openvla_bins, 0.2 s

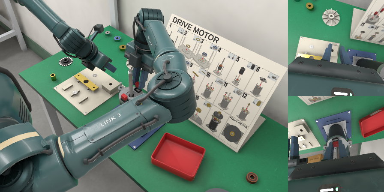R -16 -41 894, -16 78 60, 72 51 -48, 17. L -124 -105 1026, 42 28 86, 70 51 -50, 26. Base. Camera 1587, 0 -69 -73

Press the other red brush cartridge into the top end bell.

128 130 131 128 129 128 1 128 128 128 128 128 128 60 128 128 128
